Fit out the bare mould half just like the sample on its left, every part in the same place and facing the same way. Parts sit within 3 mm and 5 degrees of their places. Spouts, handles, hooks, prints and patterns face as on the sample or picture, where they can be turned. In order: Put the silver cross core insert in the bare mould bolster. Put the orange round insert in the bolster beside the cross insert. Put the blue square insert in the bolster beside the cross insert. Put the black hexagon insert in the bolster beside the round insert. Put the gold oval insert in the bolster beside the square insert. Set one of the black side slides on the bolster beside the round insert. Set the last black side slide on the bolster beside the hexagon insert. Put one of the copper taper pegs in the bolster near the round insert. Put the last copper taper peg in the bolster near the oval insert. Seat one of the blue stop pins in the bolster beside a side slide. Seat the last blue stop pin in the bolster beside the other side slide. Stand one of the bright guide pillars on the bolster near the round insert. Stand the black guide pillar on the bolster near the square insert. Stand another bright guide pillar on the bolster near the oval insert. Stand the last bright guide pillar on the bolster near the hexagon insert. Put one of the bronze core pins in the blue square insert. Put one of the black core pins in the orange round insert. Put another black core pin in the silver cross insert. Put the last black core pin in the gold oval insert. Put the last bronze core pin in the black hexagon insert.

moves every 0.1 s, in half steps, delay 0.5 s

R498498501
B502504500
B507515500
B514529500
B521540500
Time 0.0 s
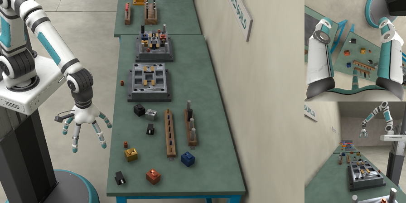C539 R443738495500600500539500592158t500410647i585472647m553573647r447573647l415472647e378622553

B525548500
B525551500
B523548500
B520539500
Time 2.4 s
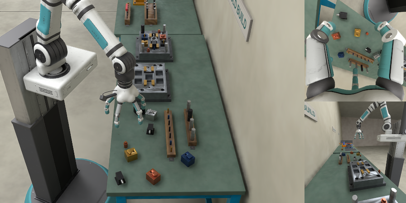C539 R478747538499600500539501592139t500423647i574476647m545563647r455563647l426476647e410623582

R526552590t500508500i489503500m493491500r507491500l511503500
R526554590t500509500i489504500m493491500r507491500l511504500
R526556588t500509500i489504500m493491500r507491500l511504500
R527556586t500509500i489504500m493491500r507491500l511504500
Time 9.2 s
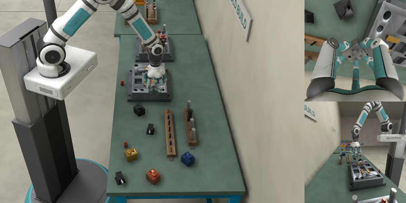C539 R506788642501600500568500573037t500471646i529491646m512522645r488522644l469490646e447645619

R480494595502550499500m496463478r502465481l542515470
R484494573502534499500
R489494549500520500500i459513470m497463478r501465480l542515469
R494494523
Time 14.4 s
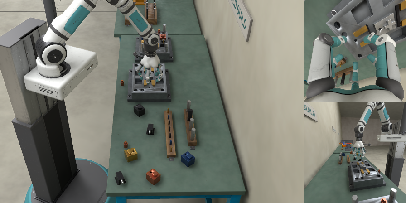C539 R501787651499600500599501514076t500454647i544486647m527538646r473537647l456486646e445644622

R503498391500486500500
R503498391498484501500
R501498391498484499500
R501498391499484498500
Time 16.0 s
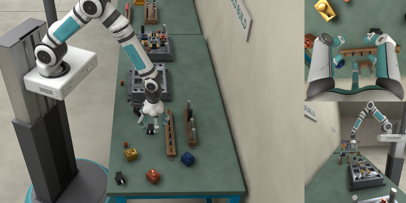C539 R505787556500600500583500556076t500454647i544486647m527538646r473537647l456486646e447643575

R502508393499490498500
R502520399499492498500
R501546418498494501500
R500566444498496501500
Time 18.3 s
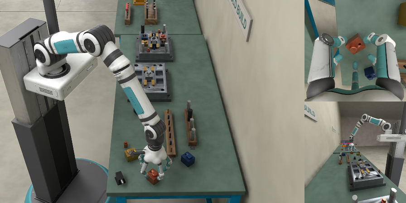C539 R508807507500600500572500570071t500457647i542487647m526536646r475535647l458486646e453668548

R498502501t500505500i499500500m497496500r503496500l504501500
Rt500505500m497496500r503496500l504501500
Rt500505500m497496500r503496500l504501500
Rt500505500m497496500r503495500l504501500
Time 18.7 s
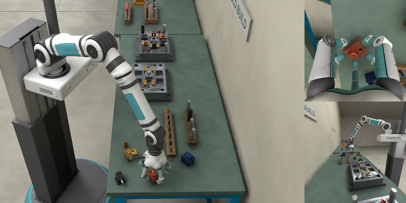C539 R508813507500600500572500570059t500463647i536488647m522531646r478530647l462488646e454672546

Rt500501500m497496500r500499500l504501500
Rt500500499m501500500l504501500
Rt500500499r500500499l504502500
Rt500503499i498501499m499498499r502497499l501500500
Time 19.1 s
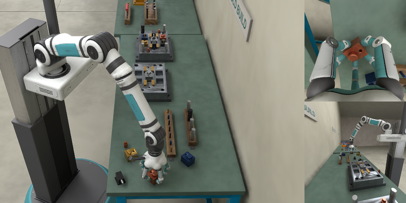C539 R508813507500600500572500570048t500469647i536488647m519526646r481526647l467489646e455673546

Rt500514495i482506493m488484492r512484492l516505493
Rt500525487i467511482m479472480r520471480l530510481
Rt500531481i459513473m476465471r524465471l539512472
R498494501t500531481i460512474m480466473r520466473
R498478501m483466475r517467475
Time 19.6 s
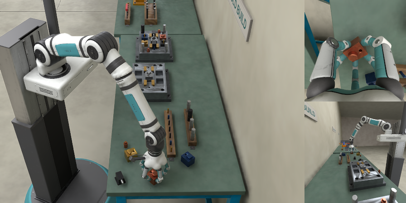C539 R508813507500600500572500570047t500469647i536488647m519526647r482526647l471490647e454673546

R498456501t500530482m484467475r515467475
R498424509m485466476r515466476
R500400521
R500398542500502500500m486466476r514466476
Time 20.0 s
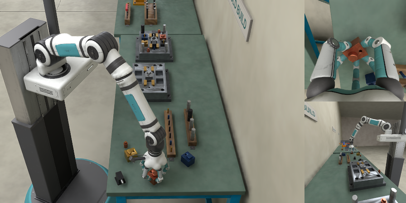C539 R508814507500600500572500570037t500471646i533490645m511523645r489523645l473492645e455673546

R502414562500504500500
R501438583500506500500m487465476r513466476
R503460597500508500500
R504480605502510499500i460511474m488465476r512465476l538512472
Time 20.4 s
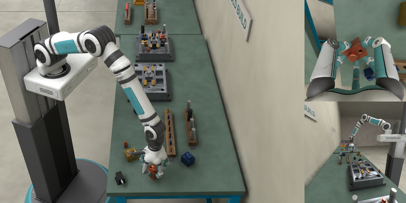C539 R507800509500600500572500570037t500471646i533490646m511523645r489523645l473491645e451662550

R502490608502510499500
R502494608501512502500m489465476r511465476
R502494606501512502500
R502494606502512499500t500531481i460512474m490465477r510465477
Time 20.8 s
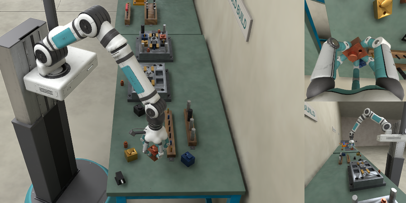C539 R508787526501600499575500566037t500471646i533490646m512523645r488523645l473491645e447650561

R500494606502512499500
R500494606500514500500
R502494606500514500500m491465477r508465477
R502494606502514499500
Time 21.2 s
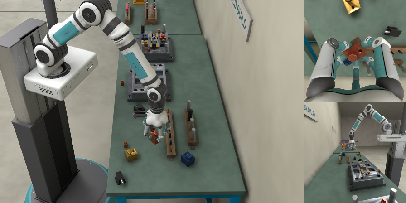C539 R509787549500600499580500560037t500471646i533490646m512522645r488522645l473491645e448645573

R502494606502514499500m492464478r508465478l539513471
R502494606502516499500
R502494606502516499500m493464478r507464478
R502494606500516500500
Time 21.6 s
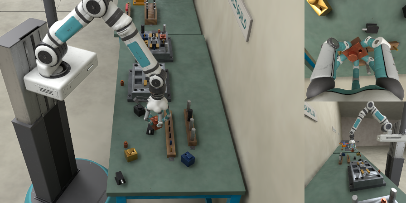C539 R510787573500600499586500551037t500471646i533490646m512522645r488522645l473491645e449643584

R502492606500514500500i459513473m494464478r506464479
R502492606502514499500
R502494606502516499500
R501494604502516499500m495464478r504464479l539513470
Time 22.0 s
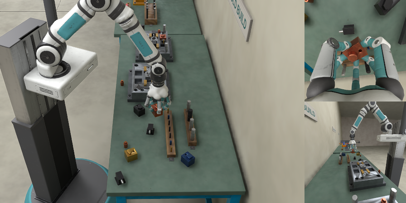C539 R511787596501600500591500541037t500471646i533490646m512522645r488522645l473491645e449642596

R502494606502514501500
R502492606502514499500
R502494606500514500500m496464479r503464479l539514470
R502492606500512500500
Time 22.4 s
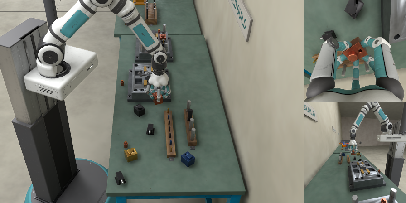C539 R512787620501600499595500530037t500470646i533490646m513522645r488522645l473491645e449644608

R502494606502512499500m497463479
R502492606502512499500
R499494604502510499500m498463479r502463479
R502494606502510499500
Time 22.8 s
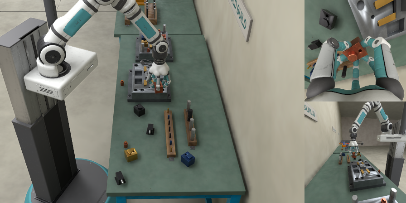C539 R513787643500600499598500519038t500470646i533490646m513522645r487522645l473491645e450647619

R501494604502510499500t500532480i459513472m498463479r501463479l539514469
R502496599502508499500
R501502589500506500500
R499514561500504500500m499463479r500464480
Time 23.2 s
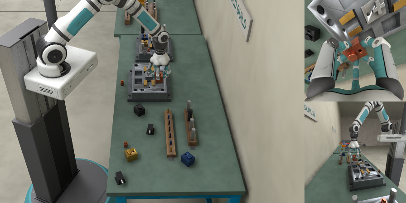C539 R514787667500600499599500511038t500470646i533489646m513522645r487522645l473491645e450653630

R498522530
R498514507
R498498499502500499500
hold
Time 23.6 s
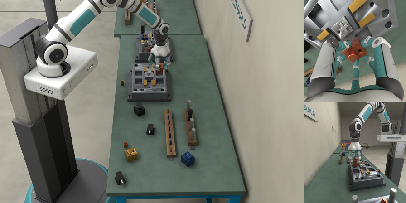C539 R515788689500600499600500504038t500470646i533489646m513522645r487522645l473491645e450662641

hold
R498494499
hold
hold
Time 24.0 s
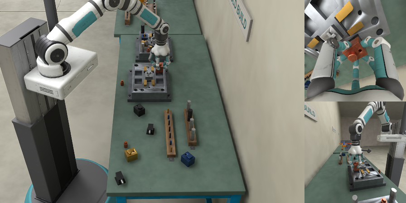C539 R515792693500600499600500503038t500470646i533489646m513522645r487522645l473491645e451666643

R497492497i458512472m499464480r500464481l540513469
hold
hold
R496494499
hold
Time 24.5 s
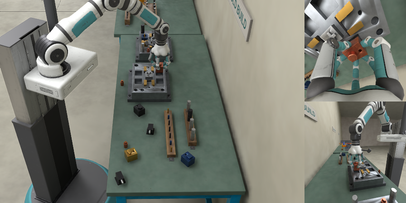C539 R515792693500600500600500503038t500470646i533489646m513522645r487522645l473491645e451666643

R498496499501500502500
R500502500501500504500
R500506500
R498510501
R498508499
R498506499
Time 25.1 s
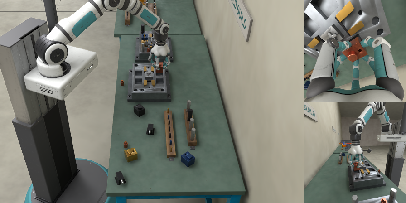C539 R515792693500600500600500503038t500470646i533489646m513522645r487522645l473491645e451666643

R498504499
R498506499
R497502497
R497498497m499465481r500465482l541512468
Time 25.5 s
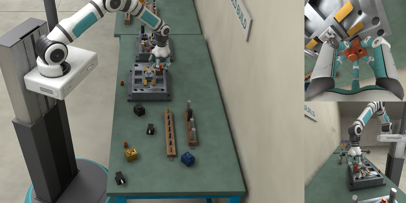C539 R515795693498600500600502503038t500470646i533489646m513522645r487522645l473491645e452669644

hold
hold
hold
R496506499
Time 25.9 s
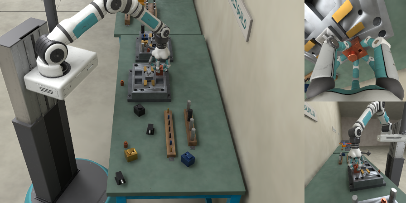C539 R515798693498600500600502503038t500470646i533489646m513522645r487522645l473491645e453670644

R495516497
R495520497
R495518497
R495510497
R495504497
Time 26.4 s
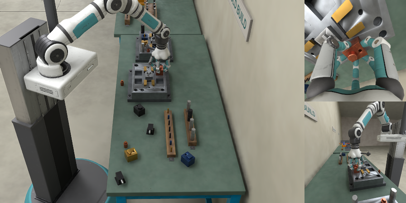C539 R515798693498600500600502503038t500470646i533489646m513522645r487522645l473491645e453671644

Rt500533480i458511473
hold
R495508497t500526486i467508482m497473487r501473487l533510478
R498504499t500509496i487503496m498492497r502492497l513504495
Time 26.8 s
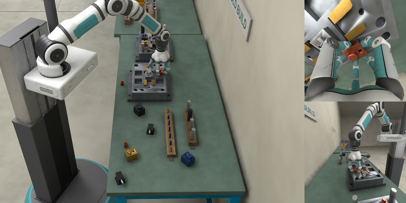C539 R515802693499600500600501503038t500470646i533489646m513522645r487522645l473491645e454673645

R498500499t500499500i500500501m501500500r500500501l500500501
R498498499i501500500m501500500r499500500l499500500
Rm501500500r499500500
Rt500500499i500500499m501500500
R495496497t500498500i502500500m503502500r497502500l499500500
R495480497t500493500i506498500m508507500r492507500l494498500
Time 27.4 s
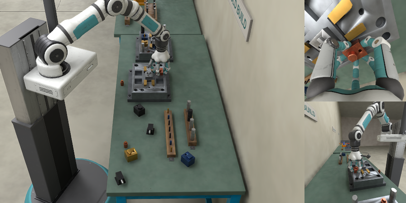C539 R515802693499600500600501503039t500469646i533489646m513522645r487522645l472490646e454673645

R498462494t500487500i511497500m512512500r487512500l488496500
R502444472500502500500t500487500i511496500m511512501r488513500l488496500
R508440443500504500500t500492500r493508500
R514460414500508500500t500498500i503499500l495499500
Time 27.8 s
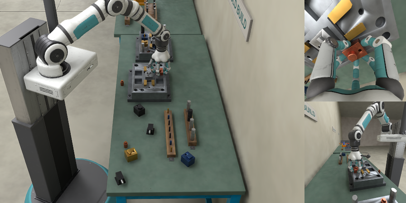C539 R515802693498600500600502503043t500468646i536488646m514524645r486524646l470490646e454673645

R520484396500512500500i499500500
R522496389500516500500i498501500
R522498389500516500500i497501500
R519498388500518500500
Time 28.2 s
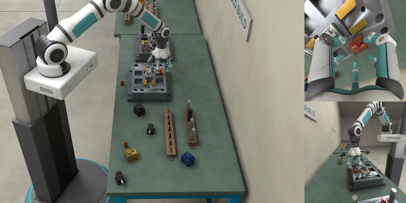C539 R516792687498600500600502502075t500454646i547485646m526536646r474537646l458486646e452665640

R519496388499518498500
R519498388498520499500
R520498390498520501500
R520498390500522500500
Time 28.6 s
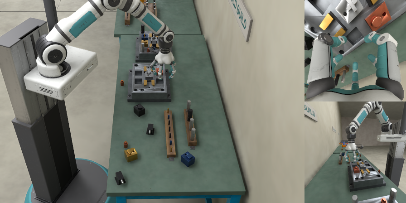C539 R521790664498600501600502491077t500454646i546485646m527538646r473538646l456486646e455658629

R519498388499522498500
R519498388498522499500
R519498388498522501500
R520498390498522501500
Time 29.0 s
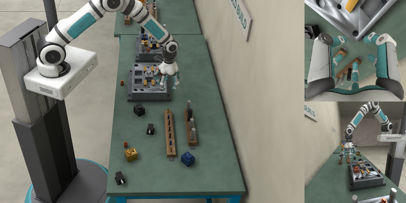C539 R526790640499600501597502477077t500454646i545485646m527538646r473538646l456486646e457655617

R520498390499522498500
R519498388499522498500
R519498388498522499500
R522498389498522499500
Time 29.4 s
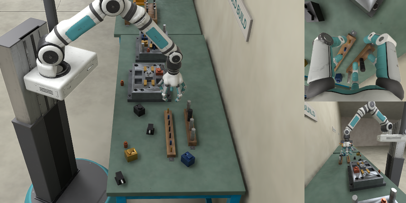C539 R531790615499600501592501461077t500454646i545485646m527538646r473538646l456486646e460655605

R522496389498522501500
R519498388500520500500
R519498388499518498500
R519498388498518499500
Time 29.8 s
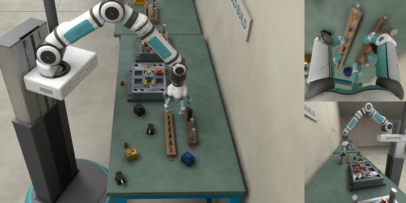C539 R536790591500600501584501446077t500454646i545485646m527538646r473538646l456486646e462657593

R520496390498518499500
R520500390500516500500
R518508392500514500500
R517532408499510498500
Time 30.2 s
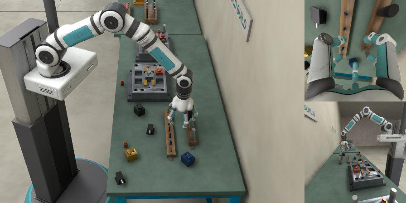C539 R541790567500600501575501434077t500454646i545485646m527538646r473538646l456486646e464662581

R513556430498506499500
R505558459
R499546484
R499524498499500498500
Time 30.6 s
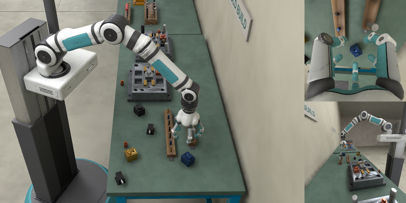C539 R545791543499600501566501425077t500454646i545485646m527538646r473538646l456486646e466671569

R498506501
hold
hold
R498516501t500501500i499501500m499499500l501500500
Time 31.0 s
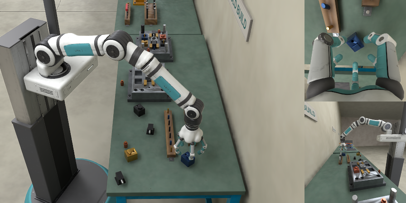C539 R547802533499600500564500423077t500454646i545485646m527538646r473538646l456486646e468683564

R498532501500498500500t500504500i496502500m498496500r502497500l504501500
R498538501
R498532499t500504500i496501500m498496500r502497500l504501500
R498524499t500504500i496501500m497497500r502497500l504501500
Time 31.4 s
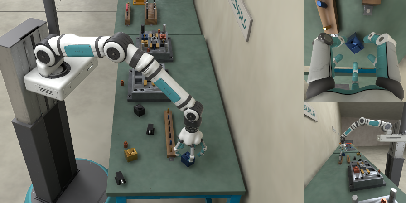C539 R548803533500600500564500423077t500454646i545485646m527538646r473538646l456486646e469683564

R498516499t500504500i496501500m497497500r502497500l504501500
Rt500504500i496501500m497497500r502497500l504501500
R496502501t500504500i496501500m498497500r502497500l504501500
Rt500504500i496501500m498497500r502497500l504502500
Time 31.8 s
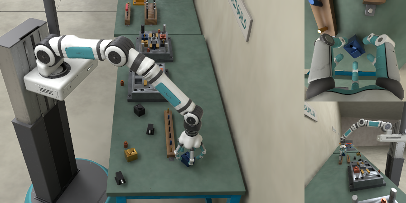C539 R548811533500600500565500424069t500458646i541487646m525534646r475535646l459487646e470689563

Rt500504500i496501500m498497500r502497500l504502500
R498498499t500499500i496501500m498496500l504501500
Ri496501500m501500500r502497500l504501500
R498498499t500499500i496501500m501501500l504501500
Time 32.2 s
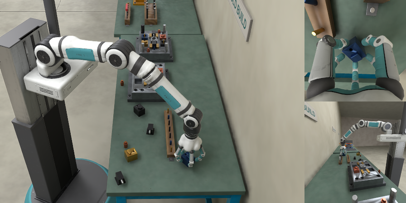C539 R548813533500600500565500424060t500463646i536488646m522531646r477532646l464488646e470691563

Ri496501500r502497500l504501500
Ri496502500r499501500l504501500
Ri499501500l504501500
Ri501500500r499501500l504502500
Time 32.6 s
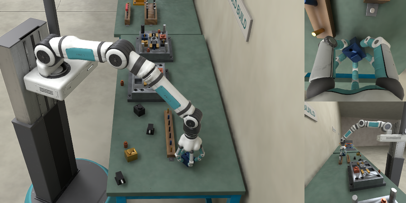C539 R548814533500600500565500424056t500463646i532490646m521529647r479529646l469490646e470691563

Rt500511496i484505493m490487494r510486494l514505493
Rt500523490i469510482m481474484r519473484l529509482
Rt500530484i460513471m476466475r524465474l538512471
Rm480468477r520467476
Ri461511472m485469479r517468478
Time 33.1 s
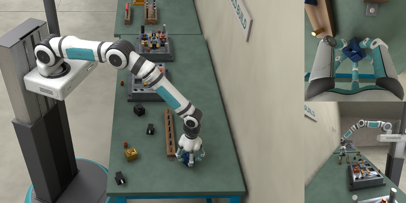C539 R548813533500600500565500424057t500463646i529491647m522530647r479530646l472491647e470691563

Rr515468478
R496494501m487468479r515467478
hold
Rt500529484m488467480r514467478
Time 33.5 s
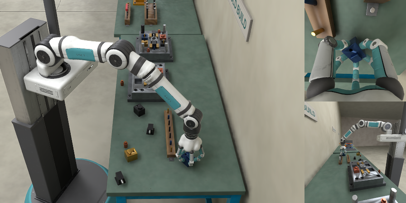C539 R548814533500600500565500424046t500466645i527492646m514526644r486526644l475492645e470691563

hold
Rm488467480r513466478
R498484499
R498466499t500530484m489467480r512466479
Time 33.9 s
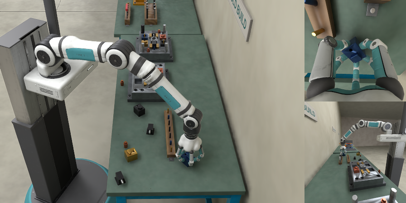C539 R548814533500600500565500424046t500466645i527492646m514526644r486526644l475492645e470691563

R497438503
R495406510500498500500t500529484i461511471m491467480r511466478
R488392524500494500500
R481398541500488500500m492466481r510465479l538512472
R472418560500482500500
R467438579502476499500
